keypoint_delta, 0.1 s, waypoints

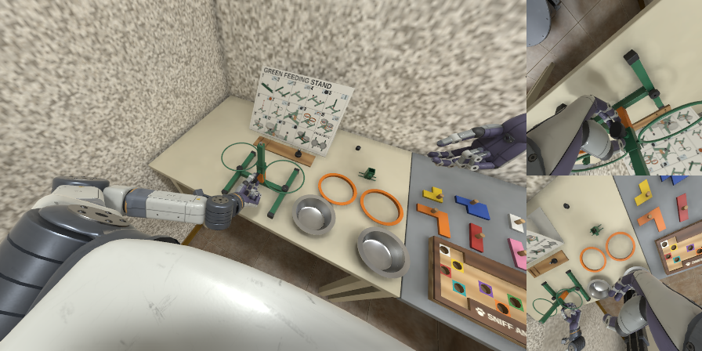R 414 308 299, -94 34 7, 34 94 -3, 32, tips 15 23 124, 24 70 126, 7 70 125, -10 40 66, -21 39 60. L -34 549 381, 46 1 89, -5 -100 3, 25, tips 14 -24 124, 24 -65 126, 6 -63 125, -10 -43 56, -22 -42 51. Base. Head 24 54. Camera 1494, 0 81 59, 100 0 0

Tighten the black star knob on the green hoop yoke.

R500500500498495501501503501t500500500i500501500r500500500l500500500 L501500501512516493487484507t501487497i499506498m500503499r500500500l500500500 B500500500 E498500
